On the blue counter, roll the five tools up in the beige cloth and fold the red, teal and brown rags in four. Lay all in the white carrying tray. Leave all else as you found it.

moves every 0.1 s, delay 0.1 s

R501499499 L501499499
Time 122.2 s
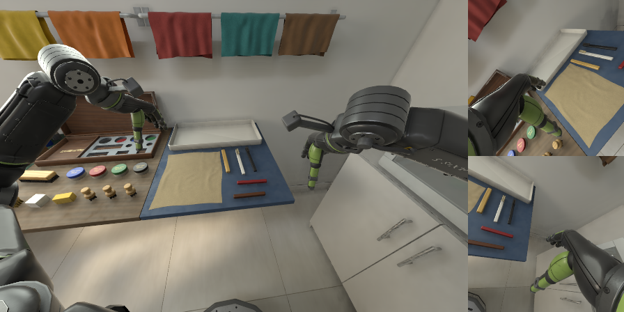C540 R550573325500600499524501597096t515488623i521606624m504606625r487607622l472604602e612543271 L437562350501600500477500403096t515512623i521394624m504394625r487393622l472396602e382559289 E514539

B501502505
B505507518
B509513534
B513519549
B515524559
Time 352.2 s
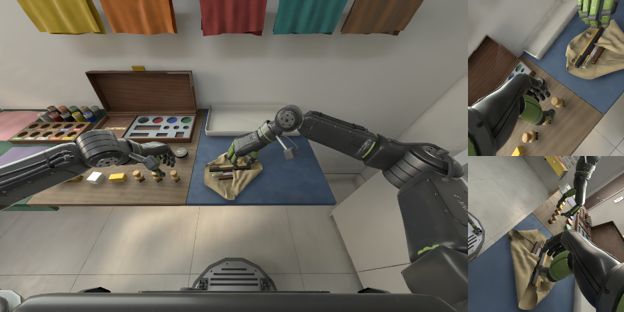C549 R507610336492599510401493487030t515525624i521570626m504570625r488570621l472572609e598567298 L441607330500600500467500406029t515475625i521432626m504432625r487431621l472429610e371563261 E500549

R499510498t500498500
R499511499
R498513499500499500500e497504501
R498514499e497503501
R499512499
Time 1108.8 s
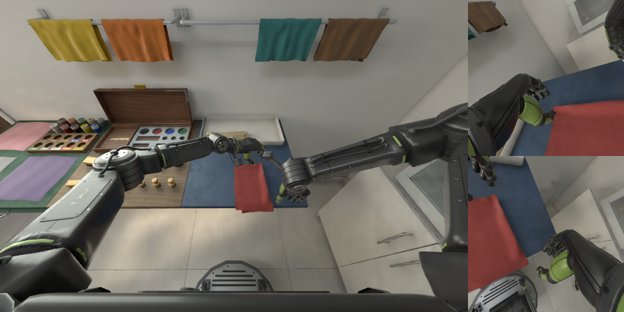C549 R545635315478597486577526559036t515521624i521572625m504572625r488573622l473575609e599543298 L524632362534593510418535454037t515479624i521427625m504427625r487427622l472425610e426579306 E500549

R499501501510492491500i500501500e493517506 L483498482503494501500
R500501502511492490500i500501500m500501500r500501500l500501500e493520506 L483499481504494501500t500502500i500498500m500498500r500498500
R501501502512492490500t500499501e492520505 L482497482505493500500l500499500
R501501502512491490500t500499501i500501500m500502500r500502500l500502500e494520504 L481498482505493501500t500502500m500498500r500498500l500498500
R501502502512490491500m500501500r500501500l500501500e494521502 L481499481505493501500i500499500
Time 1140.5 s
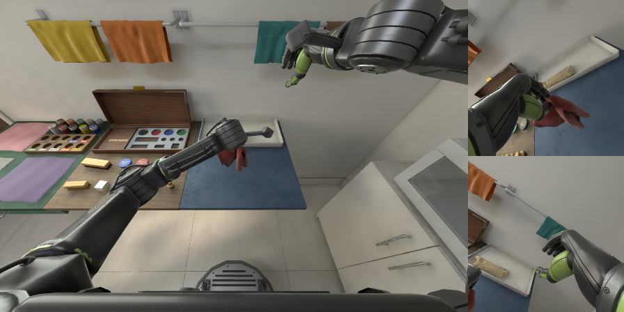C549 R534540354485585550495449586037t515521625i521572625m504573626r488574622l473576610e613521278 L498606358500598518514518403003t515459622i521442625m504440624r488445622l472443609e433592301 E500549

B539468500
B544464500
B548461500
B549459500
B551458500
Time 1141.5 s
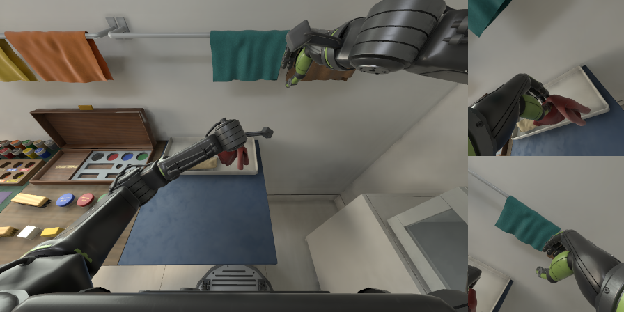C549 R533540353484585550495449586037t515521625i521572625m504573626r488574622l473576610e610521274 L497606356499598517513517402003t515459622i521442625m504440624r488445622l472443609e430592298 E500549

B522482500
B513489500
hold
hold
hold
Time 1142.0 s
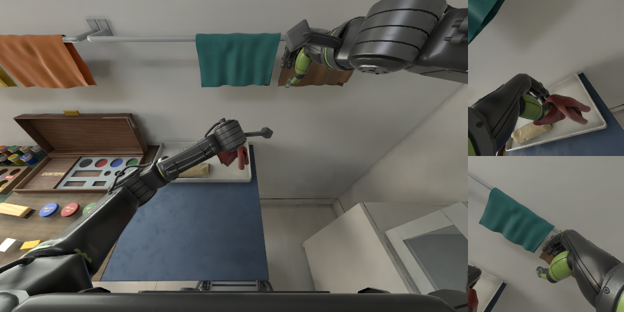C549 R533540352484585550495449586037t515521625i521572625m504573626r488574622l473576610e611520276 L496606356499598518514517402003t515459622i521442625m504440624r488445622l472443609e431592300 E500549

hold
hold
hold
hold
hold
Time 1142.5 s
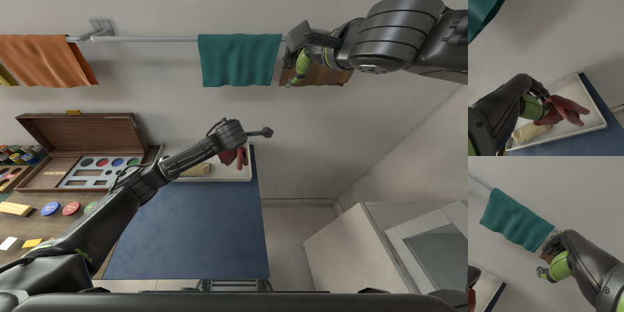C549 R534540353485585550495449586037t515521625i521572625m504573626r488574622l473576610e612521277 L497606357500598517514517402003t515459622i521442625m504440624r488445622l472443609e432592300 E500549

hold
hold
R499499499
hold
hold
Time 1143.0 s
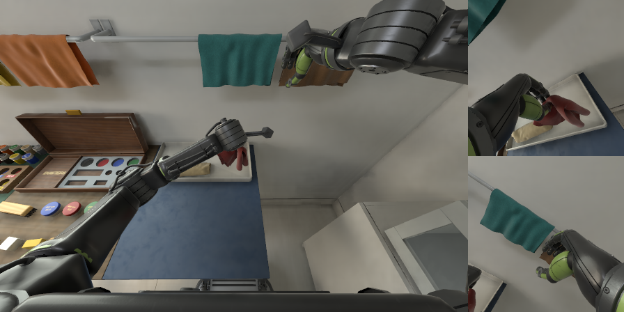C549 R534540353485585550495449586037t515521625i521572625m504573626r488574622l473576610e612521277 L497606357500598518514518402003t515459622i521442625m504440624r488445622l472443609e433592301 E500549

hold
hold
hold
hold
hold
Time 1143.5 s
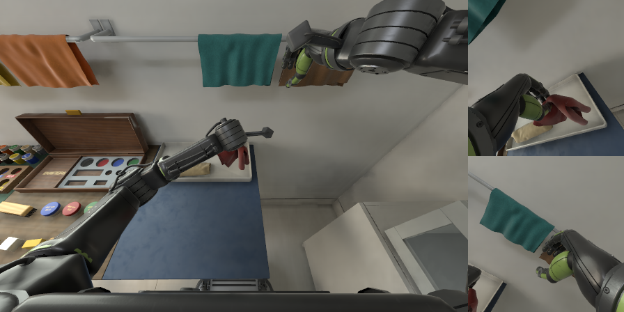C549 R534540353485585550495449586037t515521625i521572625m504573626r488574622l473576610e612521277 L497606357500598518513518402003t515459622i521442625m504440624r488445622l472443609e433592301 E500549

hold
hold
hold
hold
hold
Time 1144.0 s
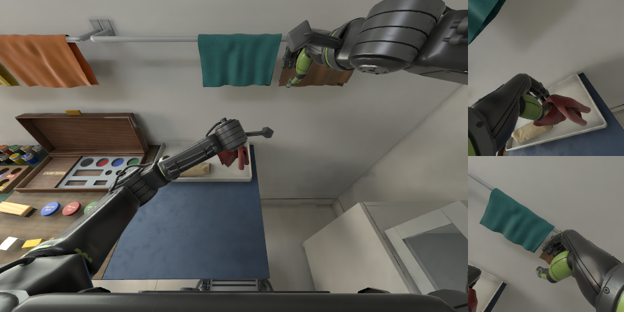C549 R534540353485585550495449586037t515521625i521572625m504573626r488574622l473576610e612521277 L497606357500598518514518402003t515459622i521442625m504440624r488445622l472443609e433592301 E500549

hold
hold
hold
hold
hold
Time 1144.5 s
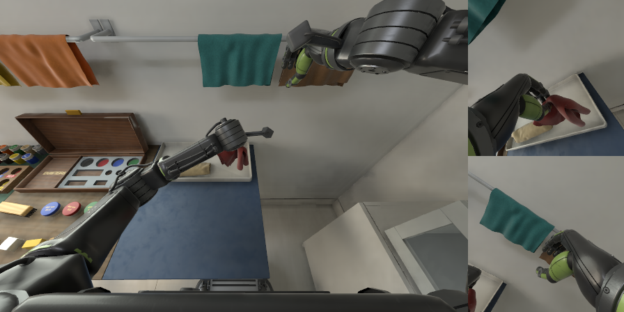C549 R534540353485585550495449586037t515521625i521572625m504573626r488574622l473576610e612521277 L497606357500598518514518402003t515459622i521442625m504440624r488445622l472443609e433592301 E500549

hold
hold
hold
hold
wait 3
R499502499e499504501 L499502499e501503500
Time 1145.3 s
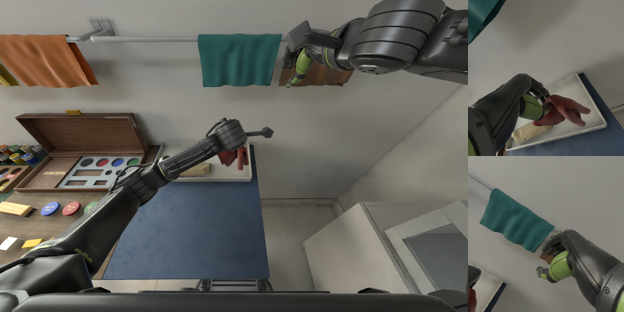C549 R534540353485585550495449586037t515521625i521572625m504573626r488574622l473576610e612521277 L497606357500598518514518402003t515459622i521442625m504440624r488445622l472443609e433592301 E500549

R499510499e499511501 L499509499e501510500
R499518498e500518501 L499518499e500518500
R499521498e500522501 L499522499e500521500
R499519499e499521501 L499519499e500521500
R498514499e499517501 L499514499e501517501
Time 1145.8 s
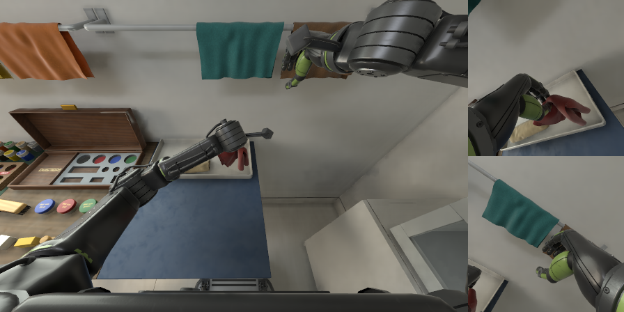C549 R534541353485585550495449586037t515521625i521572625m504573626r488574622l473576610e613520277 L497607357500598518513517402003t515459622i521442625m504440624r488445622l472443609e433592301 E500549

hold
hold
hold
hold
hold
hold
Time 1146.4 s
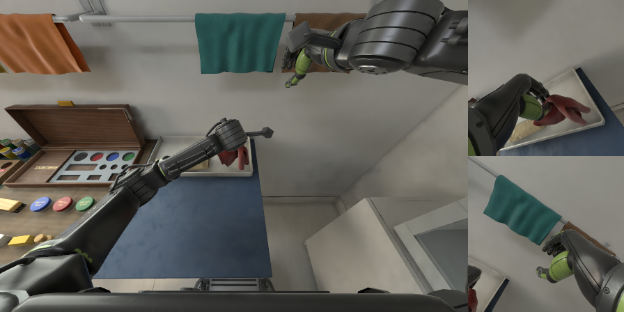C549 R534540353485585550495449586037t515521625i521572625m504573626r488574622l473576610e612521278 L497606357500598518513518402003t515459622i521442625m504440624r488445622l472443609e433592301 E500549

hold
hold
hold
L498502502497501499500
L497505506494502497500
L496507509492502496500
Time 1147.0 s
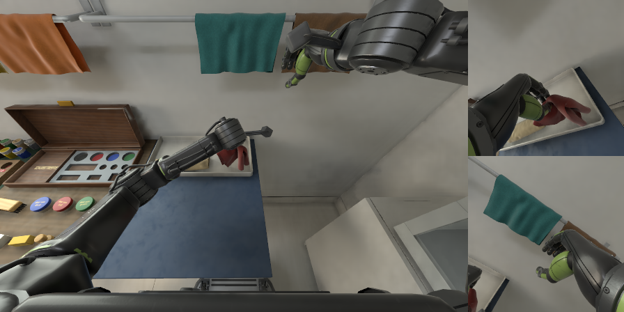C549 R534540353485585550495449586037t515521625i521572625m504573626r488574622l473576610e612521278 L497607358501599514513514402003t515459622i521442625m504440624r488445622l472443609e433592301 E500549

L496509510491503496500
L497512512491503497500
L497515513491502497500
L497516514491502497500
L498517514492502498500
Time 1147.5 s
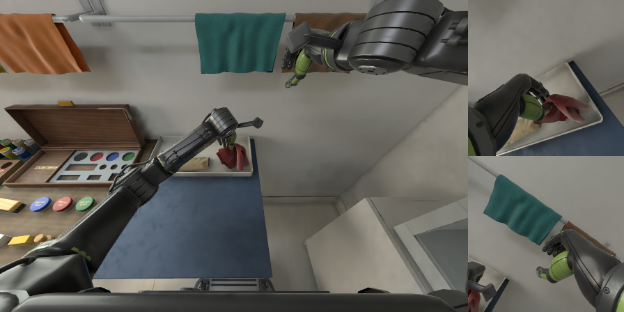C549 R534540353485585550495449586037t515521625i521572625m504573626r488574622l473576610e612521277 L496614364507600497509496400003t515459622i521442625m504440624r488445622l472443609e433592301 E500549

L498516513493501498500
L498515512494501498500
L499515511495501499500
L499515510495500499500
L499515510495500499500
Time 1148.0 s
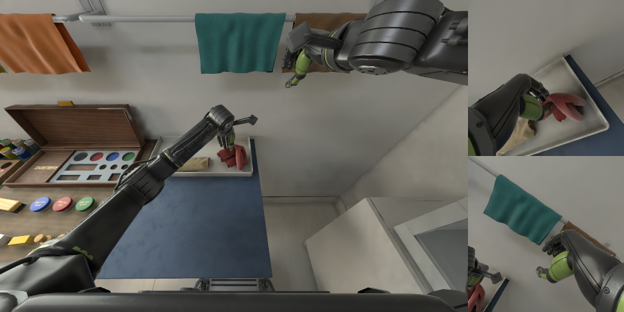C549 R534540353485585550495449586037t515521625i521572625m504573626r488574622l473576610e612521277 L496624371510598484506483402003t515459622i521442625m504440624r488445622l472443609e437591302 E500549

L499514510496500499500
L498513510497500499500
L499511509497500499500
L499507505
hold
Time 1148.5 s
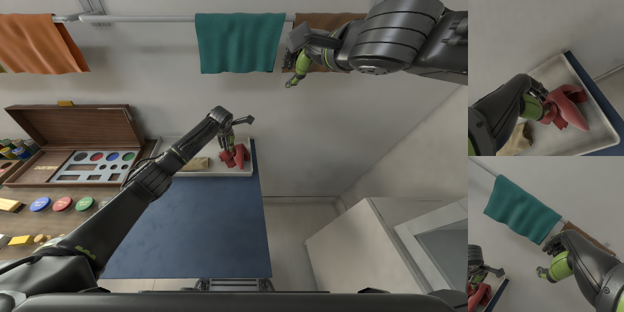C549 R534540353485585550495449586037t515521625i521572625m504573626r488574622l473576610e612521277 L496631376512596476505475403003t515459622i521442625m504440624r488445622l472443609e443589304 E500549

hold
hold
L498498503502500500500
L498497509504501501500
L499497513506501501500
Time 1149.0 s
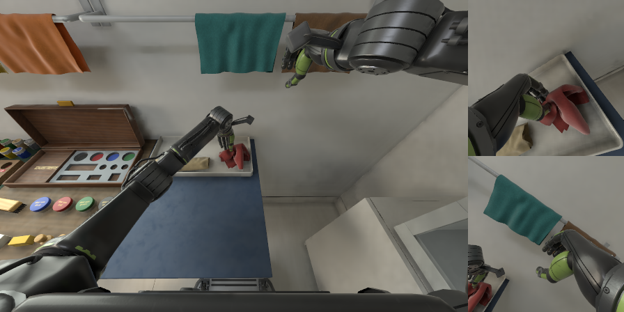C549 R534540353485585550495449586037t515521625i521572625m504573626r488574622l473576610e612521277 L495631378512597478505477403003t515459622i521442625m504440624r488445622l472443609e443589304 E500549

L499497514507500501500
L498497515507500502500
L499497514507500502500
L500499512507500501500
L500501511507500501500
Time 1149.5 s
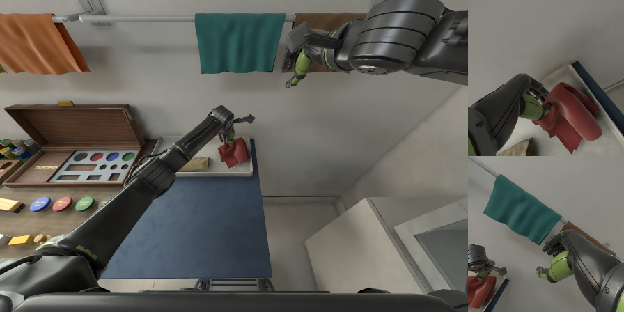C549 R534540353485585550495449586037t515521625i521572625m504573626r488574622l473576610e612521277 L495630386508599490505489401003t515459622i521442625m504440624r488445622l472443609e446587305 E500549

L499503512507500501500
L499504512507500501500
L499505510507500501500
L500506508507500501500
L499505507505500501500
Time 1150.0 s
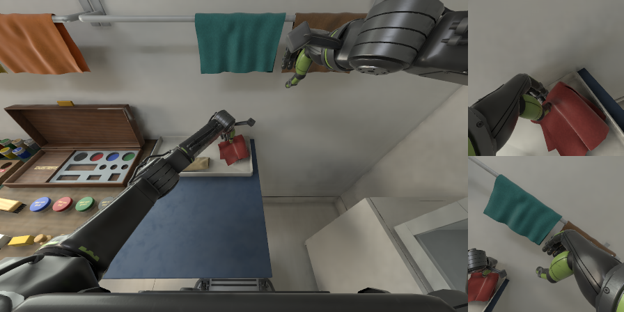C549 R534540353485585550495449586037t515521625i521572625m504573626r488574622l473576610e612521277 L495633393506600502505502400003t515459622i521442625m504440624r488445622l472443609e448587305 E500549

L499503505504500501500
hold
hold
L499499499
hold
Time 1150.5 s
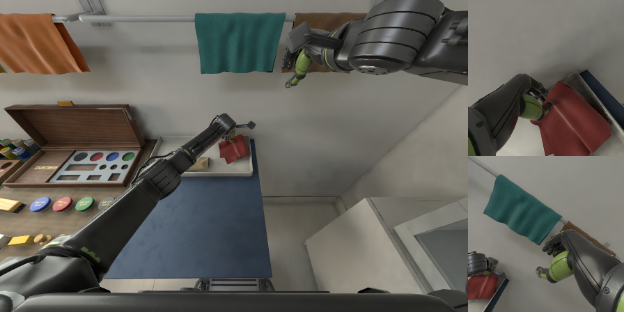C549 R534540353485585550495449586037t515521625i521572625m504573626r488574622l473576610e612521277 L495635396505600507505507400003t515459622i521442625m504440624r488445622l472443609e449587304 E500549

hold
L498500500499503500500
L497501500498506499500
L497502500497508499500
L496503500497510499500
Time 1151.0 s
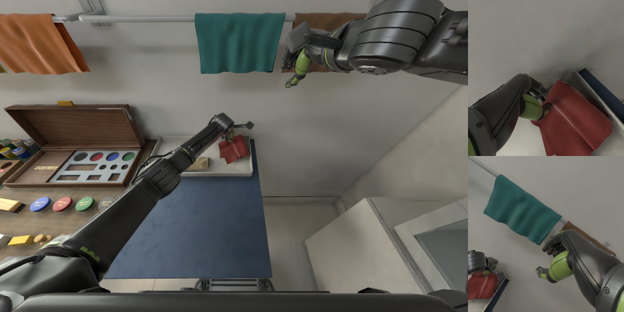C549 R534540353485585550495449586037t515521625i521572625m504573626r488574622l473576610e612521277 L495635396506600504499504400003t515459622i521442625m504440624r488445622l472443609e449587305 E500549

L497504500496509499500
L497504500496508499500
L498504500496507499500
L498505499497506499500e508490506
L498505498496505499500e509488505
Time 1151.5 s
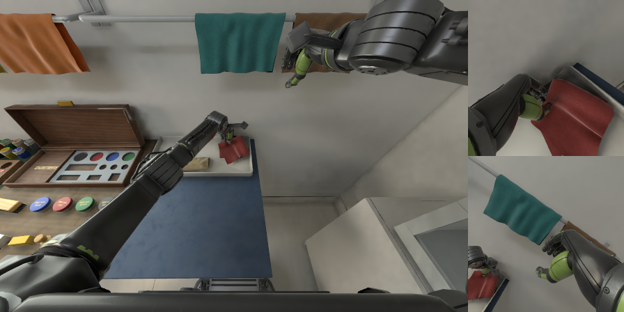C549 R534540353485585550495449586037t515521625i521572625m504573626r488574622l473576610e612521277 L494638397508600496484497401002t515459622i521442625m504442624r488445622l472443609e451583306 E500549

L497506499496504499500m500501500e514486504
L497507499496502499500e518487503
L497507498496502500500e518488501
L497507498497501500500r500501500e512492501
L497507497t500490497m500498501l500501500e506498501
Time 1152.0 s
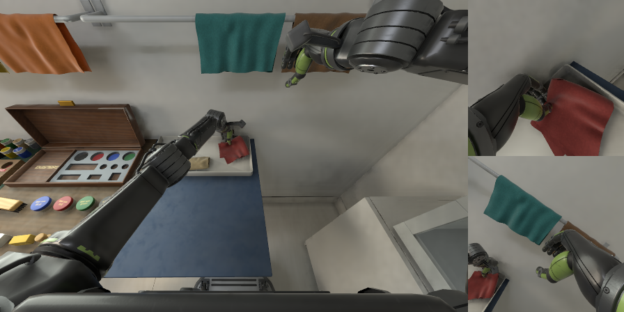C549 R534540354485585550495449586037t515521625i521572625m504573626r488574622l473576610e612521279 L494639398509599491477494403001t516460623i521442625m504446623r488445622l472443609e457577309 E500549

L497507497e503500499
hold
Lt500489496i500507498m500498501
Ll500501500
L497506497t500488496
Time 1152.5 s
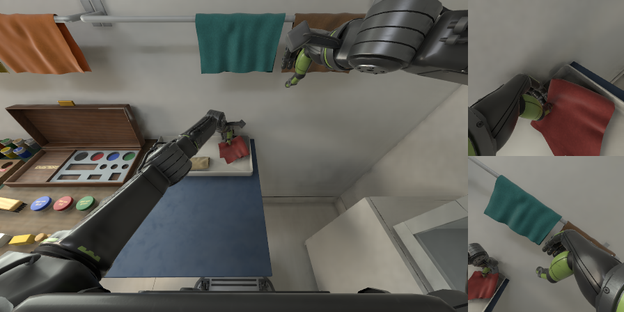C549 R534540354485585550495449586037t515521625i521572625m504573626r488574622l473576610e612521279 L494639398509599492478494403001t516461623i521442625m504447623r488447622l472444609e458576309 E500549

L498502497499497501500i499507498
L500499495500494501500r500501500
L501496494501492501500m500499500e481508500
L503494494501492501500e489501501
L505495494501492502500e498498500
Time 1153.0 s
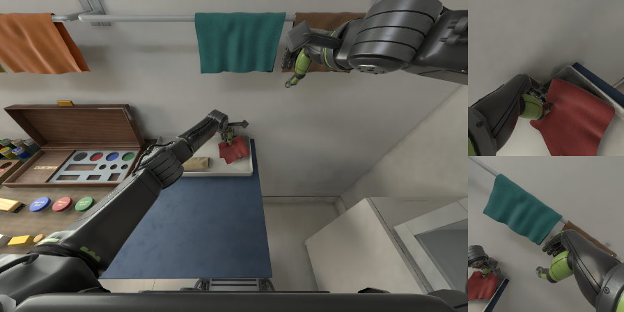C549 R534540354485585550495449586037t515521625i521572625m504573626r488574622l473576610e612521277 L495638396507600494487495401002t516460623i521443625m504443625r488447622l472445609e452579307 E500549

L506498494501493502500t501491497i500506498m500502499e506497501
L508499495500495502500t500495499i500504499m500501500e512494500
L507500495499495502500t500497499i500503499e514495500
L505501496499496502500l500501500e513496499
L504501497500497501500t500496499e511496500
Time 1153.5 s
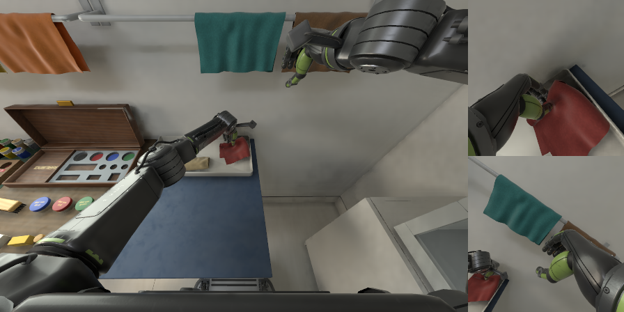C549 R534540353485585550495449586037t515521625i521572625m504573626r488574622l473576610e612521277 L498638394504600495498495400003t515460624i521443625m504442625r488448622l472445609e454577308 E500549

L503501497e509496500
L502502497499500500500e510497499
L501502497
L500502498499500500500
hold
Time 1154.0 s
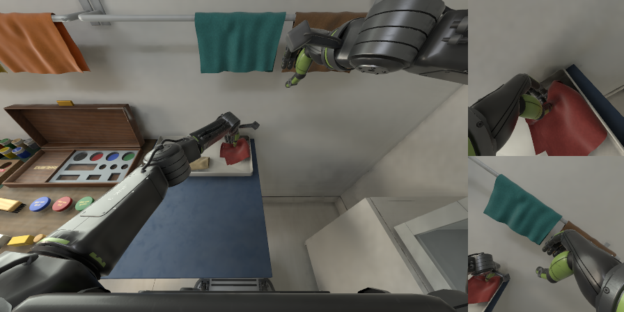C549 R534540353485585550495449586037t515521625i521572625m504573626r488574622l473576610e612521277 L500639394503600494500494400003t515460624i521443625m504443625r488448622l472446609e458576308 E500549

R499499499
L499499498
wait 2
Lt500497499r500499500l500499500
L499499497499500500500t500502500i500499500m500499500r500495500l500495500
L499498496t500505500i500498500m500498500r500493500l500493500
L499498496t500509500i500495500m500495500r500491500l500492500
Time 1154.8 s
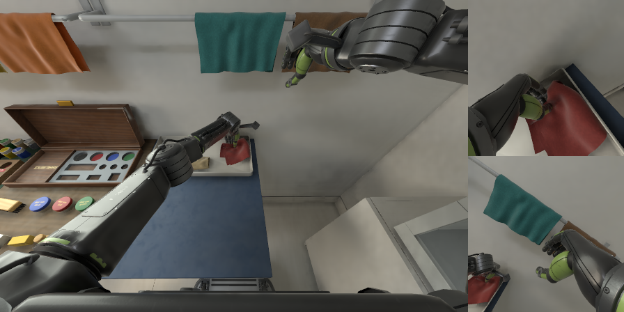C549 R534540353485585550495449586037t515521625i521572625m504573626r488574622l473576610e612521277 L500640394503600492500492400005t515462624i521442625m504442625r488445621l472443609e460576308 E500549

L498498496i500495500l500493500
L498498496499500500500t500506500i500494500m500495500r500494500l500494500
L499498497m500496500r500496500l500495500
L499497497t500505500i500495500m500495500r500495500l500495500
L499495498
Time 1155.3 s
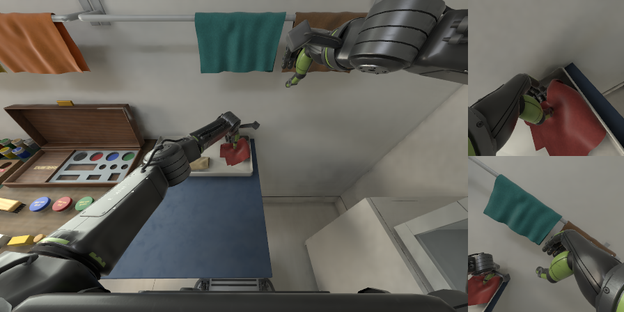C549 R534540353485585550495449586037t515521625i521572625m504573626r488574622l473576610e612521277 L500639393503600491500491400021t515471624i521435625m504435625r488435621l473432609e458576308 E500549

L498494498501500500500t500504500i500496500m500496500r500496500l500496500
L499492498503500500500l500498500
L499490498504500500500t500502500r500498500l500498500
L499488498504500499500e487496503
L498487497505500499500m500499500r500499500
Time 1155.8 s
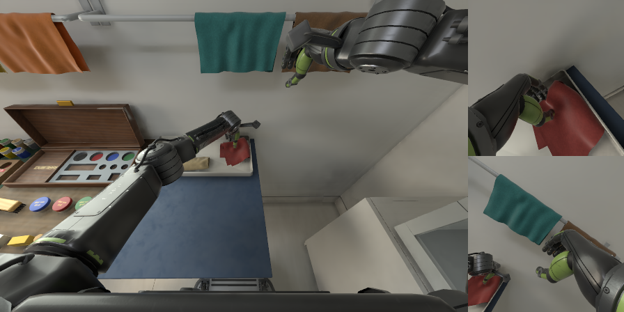C549 R534540353485585550495449586037t515521625i521572625m504573626r488574622l473576610e612521277 L500636392503600496500496400030t515475624i521430625m504430625r488430622l473428609e453576308 E500549

L497485496506500499500
L498484495507500499500
L497483495507500499500t500501501
L497484495507500499500
L495484493508500499500
